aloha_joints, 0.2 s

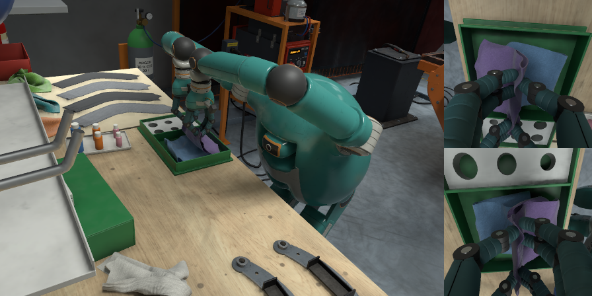R joints 113 94 -54 131 -59 96 76, 353 -233 98, -2 8 -100, -99 13 3, 0, tips 0 -7 143, 12 9 145, -12 8 146. L joints 150 26 -88 89 -54 78 83, 368 -143 98, -3 -6 -100, 99 -12 -2, 0, tips 0 8 143, 12 -8 145, -12 -8 145. Torso joints 375. Base. Camera 978 697 654, -56 -66 -51, -79 61 7
[2.627, 0.452, -1.543, 1.548, -0.949, 1.366, 1.454, 0.00, 0.000, 0.008, 0.143, 0.012, -0.008, 0.145, -0.012, -0.008, 0.145, 1.972, 1.640, -0.944, 2.287, -1.022, 1.682, 1.333, 0.00, 0.000, -0.007, 0.143, 0.012, 0.009, 0.145, -0.012, 0.008, 0.146, 0.375, 0.000, 0.000, 0.000]

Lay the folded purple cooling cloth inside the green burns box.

[2.628, 0.446, -1.563, 1.553, -0.985, 1.344, 1.459, 0.00, 0.000, -0.001, 0.139, 0.012, -0.001, 0.143, -0.012, -0.001, 0.142, 1.970, 1.642, -0.965, 2.300, -1.077, 1.655, 1.325, 0.00, 0.000, 0.002, 0.140, 0.012, 0.002, 0.142, -0.012, 0.001, 0.142, 0.374, 0.000, 0.000, 0.000]
